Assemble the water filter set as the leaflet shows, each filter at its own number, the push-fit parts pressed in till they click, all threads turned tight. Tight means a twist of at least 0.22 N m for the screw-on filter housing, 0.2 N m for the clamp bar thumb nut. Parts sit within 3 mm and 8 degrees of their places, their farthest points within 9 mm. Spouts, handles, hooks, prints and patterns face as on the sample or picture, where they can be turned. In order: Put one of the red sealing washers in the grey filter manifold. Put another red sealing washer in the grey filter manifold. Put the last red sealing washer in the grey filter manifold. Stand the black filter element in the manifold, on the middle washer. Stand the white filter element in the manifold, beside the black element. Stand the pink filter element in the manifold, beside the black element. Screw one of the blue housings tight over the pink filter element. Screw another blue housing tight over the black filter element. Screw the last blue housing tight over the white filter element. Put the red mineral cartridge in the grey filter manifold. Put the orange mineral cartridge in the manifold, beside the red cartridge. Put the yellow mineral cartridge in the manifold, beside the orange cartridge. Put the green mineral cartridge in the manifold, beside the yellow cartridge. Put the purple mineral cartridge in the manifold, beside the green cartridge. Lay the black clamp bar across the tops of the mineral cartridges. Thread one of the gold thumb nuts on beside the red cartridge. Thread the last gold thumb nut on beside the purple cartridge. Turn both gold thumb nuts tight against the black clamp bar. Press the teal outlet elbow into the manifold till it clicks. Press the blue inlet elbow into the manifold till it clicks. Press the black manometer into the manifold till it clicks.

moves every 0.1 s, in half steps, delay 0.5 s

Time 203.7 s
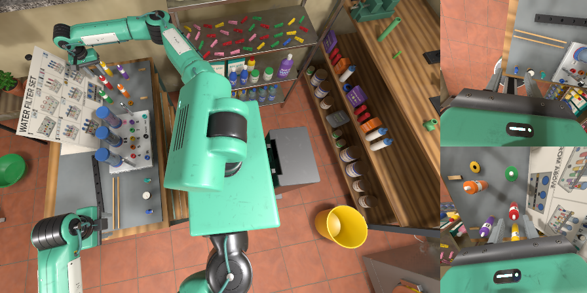C571 R352703412500600500405500470042e444650426 L408680240500600500479500598050e434636151

hold
hold
R501496499500500500470
hold
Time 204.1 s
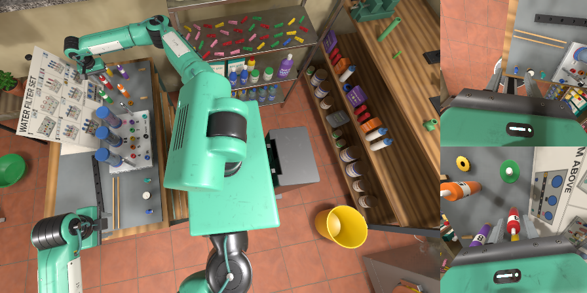C571 R352716412501600500405501470042e444654425 L408681240500600500479500598050e434636151

hold
hold
R503486497
R504466496
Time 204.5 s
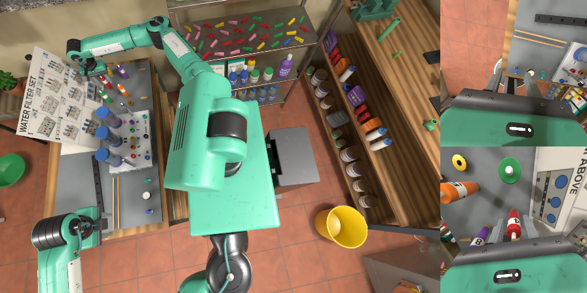C571 R352718412501600500405500470042e444655425 L408680240500600500479500598050e434636151

R510438494
R516410485
R528400478e512468511
R539402466e520468514
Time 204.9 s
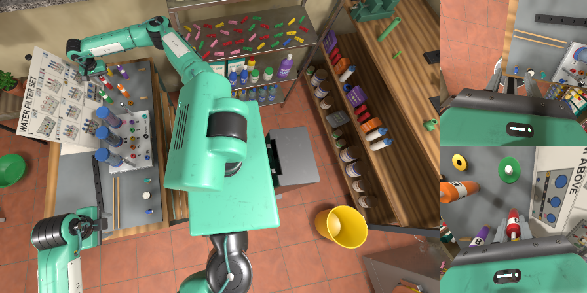C571 R352717412501600500405501470025e444655425 L408681240500600500479500598050e434636151

R551414455500500500500
R559424443
R565436432
R567448425
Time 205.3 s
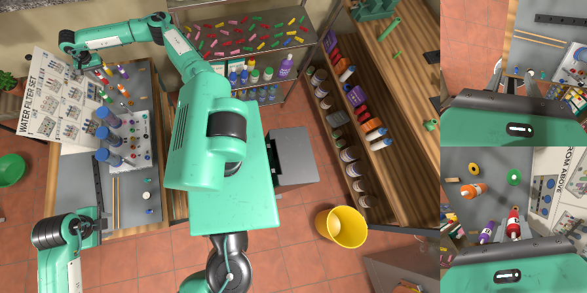C571 R354703410500600500405500470025e445651426 L408680240500600500479500598050e434636151

R570458416
R568468413
R564476406
R560484402
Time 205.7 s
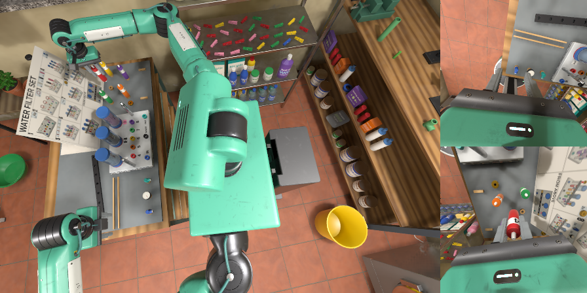C571 R367685398500600500405500470025e453645431 L408680240500600500479500598050e434636151

R556492397e474498488
R552498395e462496481
R546504392
R541510389
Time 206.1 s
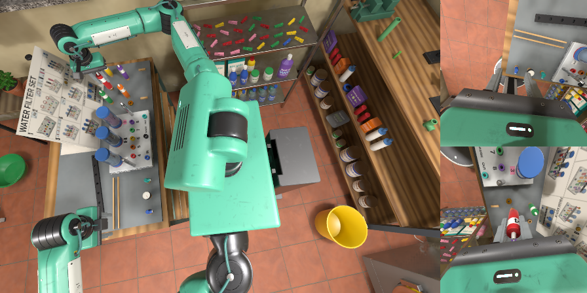C571 R380678383500600501405500470025e455644432 L408680240500600500479500598050e434636151

R534518390
R529524391
R525532392
R521542396
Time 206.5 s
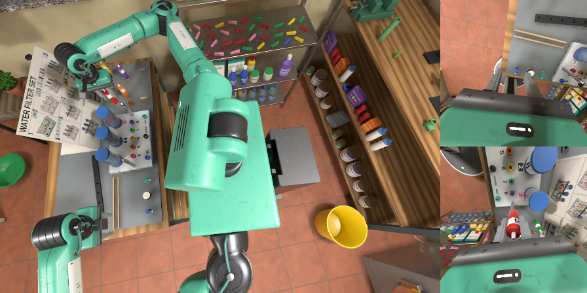C571 R392677359500600501405501470025e448643428 L408681240500600500479500598050e434637151

R517554405
R512564414
R508570434
R506568452e476532467
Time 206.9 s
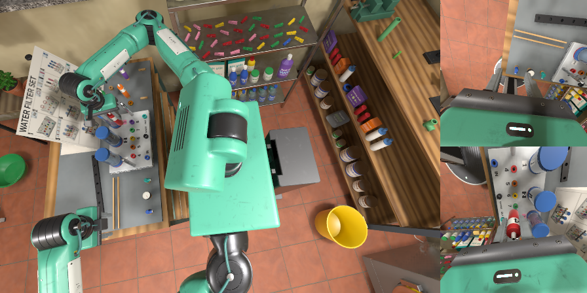C571 R397682338500600501405501470025e437646421 L408680240500600500479500598050e434636151

R505556472
R504540489
R503520497
R503506500
